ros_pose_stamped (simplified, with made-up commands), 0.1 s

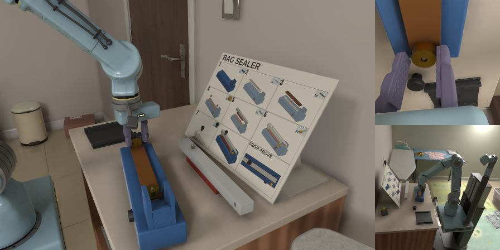R 383 -56 78, -1 0 -100, -100 -3 1, 32. Base. Camera 211 -688 398, 43 81 -40, 88 -48 -2
pose: {position: {x: 0.3831, y: -0.0563, z: 0.0781}, orientation: {x: 0.716, y: -0.698, z: -0.002, w: 0.003}}
gripper: {position: 0.0319}
base: {forward: 0.0000, left: 0.0000, turn_left: 0.000}

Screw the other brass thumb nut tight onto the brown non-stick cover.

pose: {position: {x: 0.3851, y: -0.0617, z: 0.0781}, orientation: {x: 0.846, y: -0.534, z: -0.003, w: 0.000}}
